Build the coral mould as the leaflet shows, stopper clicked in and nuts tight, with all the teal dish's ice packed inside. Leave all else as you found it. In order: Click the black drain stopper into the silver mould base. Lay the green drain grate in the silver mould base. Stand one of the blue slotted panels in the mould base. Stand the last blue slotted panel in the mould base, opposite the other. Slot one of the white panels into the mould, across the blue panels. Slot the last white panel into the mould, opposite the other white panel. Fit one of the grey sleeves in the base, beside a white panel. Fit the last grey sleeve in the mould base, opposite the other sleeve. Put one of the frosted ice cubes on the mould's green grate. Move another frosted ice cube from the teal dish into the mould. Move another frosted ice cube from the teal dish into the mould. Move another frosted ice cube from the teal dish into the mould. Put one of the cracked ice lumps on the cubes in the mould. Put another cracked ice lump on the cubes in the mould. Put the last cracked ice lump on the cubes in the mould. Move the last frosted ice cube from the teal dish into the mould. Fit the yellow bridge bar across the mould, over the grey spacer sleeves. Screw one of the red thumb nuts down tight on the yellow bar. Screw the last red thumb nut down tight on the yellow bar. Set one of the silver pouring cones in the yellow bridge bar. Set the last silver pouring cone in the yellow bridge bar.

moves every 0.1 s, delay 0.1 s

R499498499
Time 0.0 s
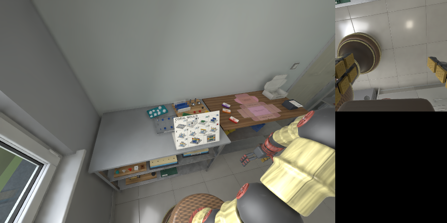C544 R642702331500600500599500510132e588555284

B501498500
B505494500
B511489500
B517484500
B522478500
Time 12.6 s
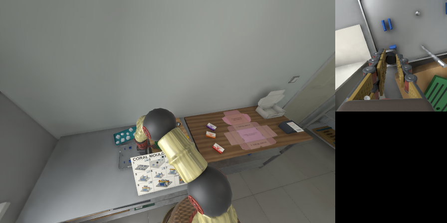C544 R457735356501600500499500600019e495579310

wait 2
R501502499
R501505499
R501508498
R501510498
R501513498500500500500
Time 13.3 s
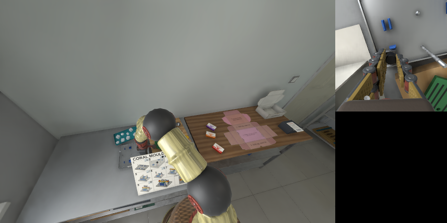C544 R457736356500600500499500600019e495580310

R501515497
hold
R502515497
hold
R502513497
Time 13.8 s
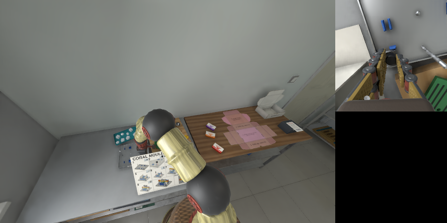C544 R456736357500600500499500600020e493581312

hold
R502508498
R502505498
R502502498
R501499499
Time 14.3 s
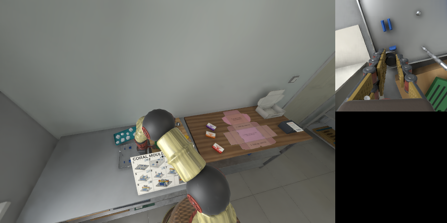C544 R456737357501600500499500600019e494581311

R501496499
R501494499
hold
hold
hold
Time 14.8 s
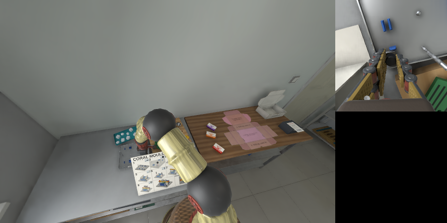C545 R458737355501600500499500600019e496580309

R501493499500500500510
hold
hold
hold
hold
R501500500
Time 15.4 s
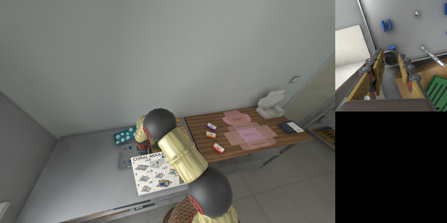C544 R457735356500600501499499600029e496579309

hold
hold
hold
R501494498
R501488499
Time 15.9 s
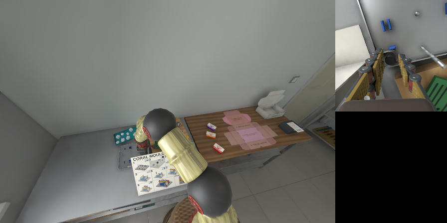C544 R457735356501600500499500600029e496579309

R501474499
R501461499
R501451499
R501449499
R501449499
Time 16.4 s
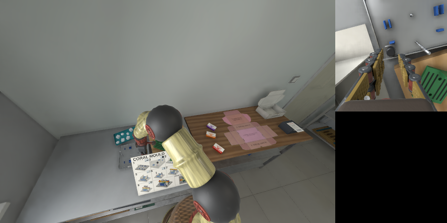C544 R457720355500600501499499600029e501569303

R501449500
R501448500
R500448500
R501448499
R501448499
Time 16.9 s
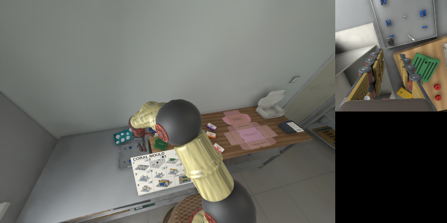C544 R457694356500600501499499600029e509556293

R501449499
R501453499
R501463500
R500475500
R501488499
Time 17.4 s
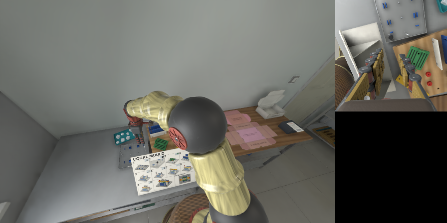C544 R457669356500600501499499600029e516548285

R501496499
R501503499
R502509501500499501540
R507521509500493501540
R514532521500485500540
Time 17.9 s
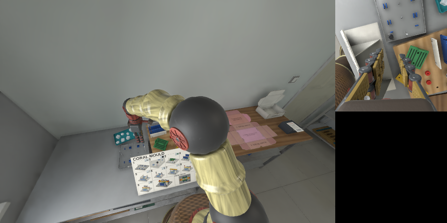C544 R457668356500600500498500600029e517548285

R523540537500473500540
R531543548500463501540
R538544549500456501540
R541544543501454501540
R538543531502457500540
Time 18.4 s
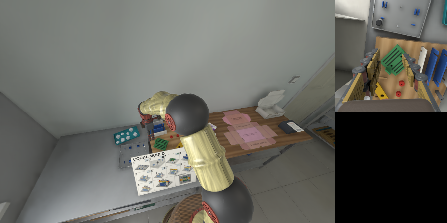C544 R470690376500600499447501585048e515559302

R533543521502462500540
R524543512501471500540
R518544505501480500540
R511540502501488500540
R506534500501494500500
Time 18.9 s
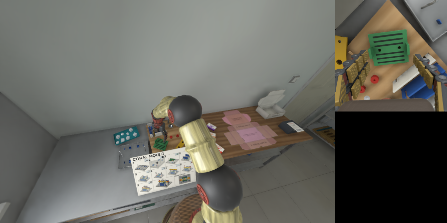C545 R484714387500600499408501539092e516572317

R503523499
R502511499
R501502499
hold
hold
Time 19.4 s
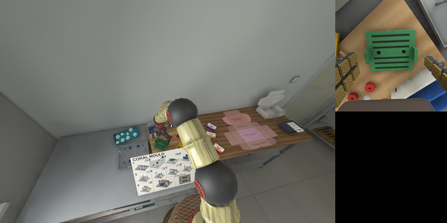C545 R486726387500600499406500534123e515578322

hold
R500501499
R500503498
R501508497
R501512498
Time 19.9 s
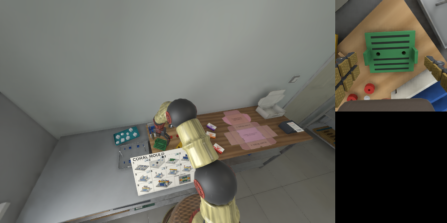C545 R485727387500600500406500534123e514579322

R501515499
R501514500501500500474
R501510499
R501504499
R501500499
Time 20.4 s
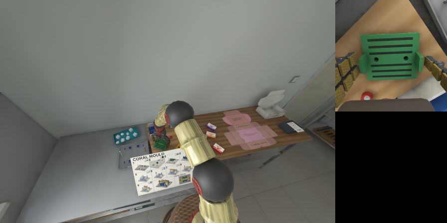C545 R485735387500600500406500534123e513584325

hold
hold
hold
hold
hold
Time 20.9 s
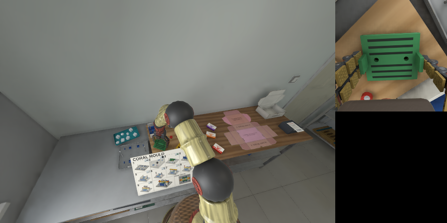C545 R485735387500600500406500534109e513584325

R501494499
R501488499
R499474499500499501500
R495462497500498501500
R484453493500495500500
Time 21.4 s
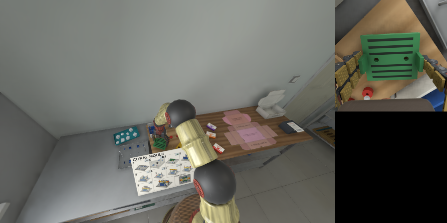C545 R485728386500600500406499533109e514581323

R472452488500491499500
R456460484499487500500
R445472480499485500500
R440485479500483500500
R440494478500482501500
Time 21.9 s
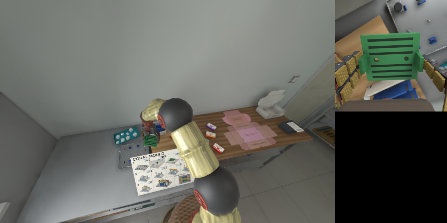C544 R463709379501600501401501513109e508571312

R443498478500483501500
R447501479500484501500
R455509482500487501500
R464519486500489501500
R476531491500492501500
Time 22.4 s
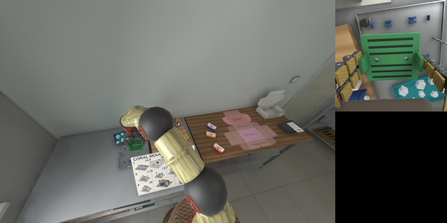C544 R436711369501600501401501484109e493575307

R486538495500496501500
R494539497500498502500
R499534498
R501522498
R502511499
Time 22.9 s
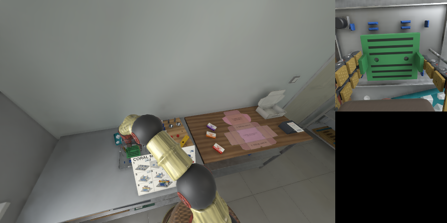C545 R429731367500600500403500478109e485588311

hold
R502500499
hold
hold
R502501498
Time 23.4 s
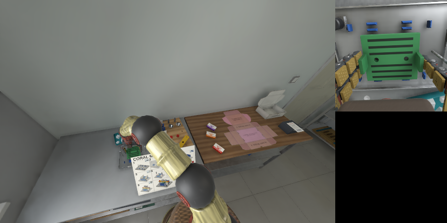C544 R429733367500600501402500478109e484590312

R502504498500500499500
R502506498
R501506499
R501505499
R501504499
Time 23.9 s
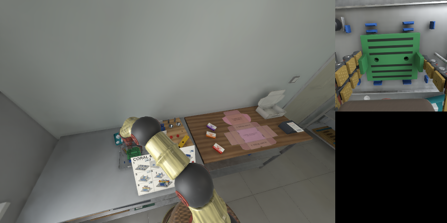C545 R430736366501600500402501478109e483592312

R501504499
R501504499
R501502499
hold
hold
R501499499500500500511
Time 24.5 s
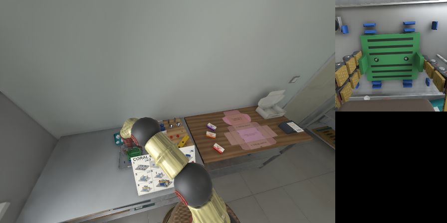C544 R429739367500600500402501478109e482594313

Re495501504
hold
hold
R502498499
hold
hold
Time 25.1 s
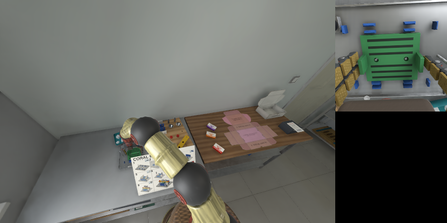C545 R430739366501600500402501478120e482594313

hold
R501494499
R501487499
R501473499
R501460499
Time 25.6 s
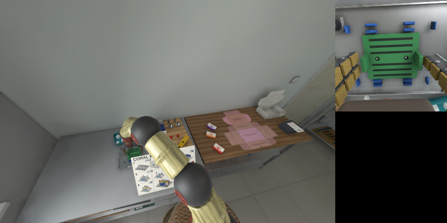C545 R430736366501600500402501478120e483592313

R501452500
R503451501500502500460
R509457509500507500460
R517467518500514500460
R528481530499523500500
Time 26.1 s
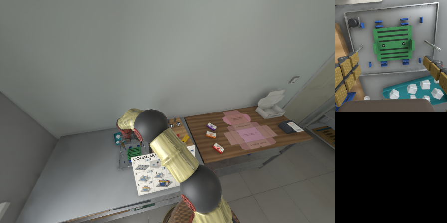C544 R432713370500600501401500485120e489579308

R536491541499531500460
R542499546500536500460
R544501549500537500460
R545503549500538500460
R544505549501538499460
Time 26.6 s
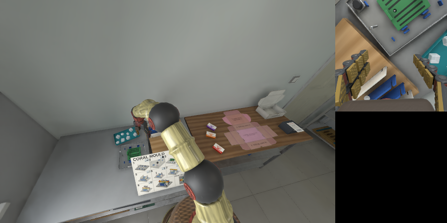C545 R452711392500600499410500545083e499580318

R543508547501537499460
R541511545501535499460
R536512540501530500460
R530512532501525500500
R521511522501518500500
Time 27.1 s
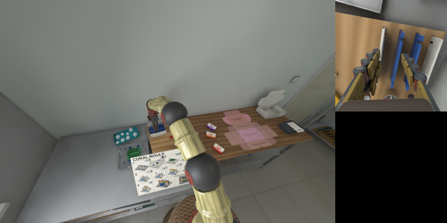C545 R472717416500600499454501589038e509591332

R513509513501512500500
R507507506501506499500
R504505502501502499500
R502501501501501500500
R502499500
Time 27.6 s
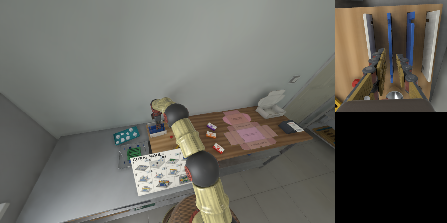C545 R477722422500600500470500595020e511597337

hold
hold
hold
R500500498
R499503497
R500508497
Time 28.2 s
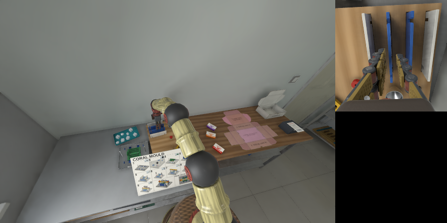C545 R477722422500600500470500595020e511597337

R501513498
R502516499
R501515499500500500480
R501509499
R501505498
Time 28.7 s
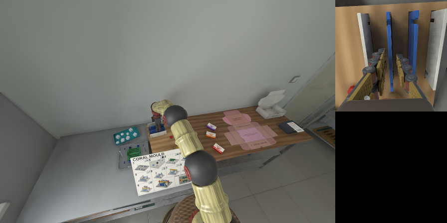C545 R477730422500600500470500595020e510602339

hold
hold
hold
hold
hold
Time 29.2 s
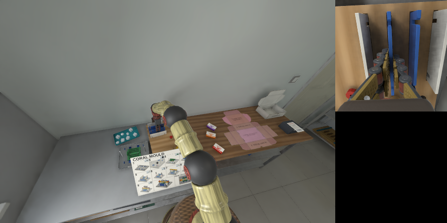C545 R477731422500600500470500595005e510603339

hold
R501494499
R501488499
R501474499
R500462497
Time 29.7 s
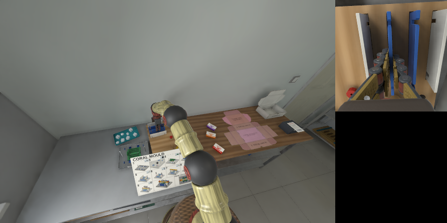C545 R477730421500600500470500595005e510602339

R497452492
R492451483
R483454470500501500500
R475461457
R470475448499502500500
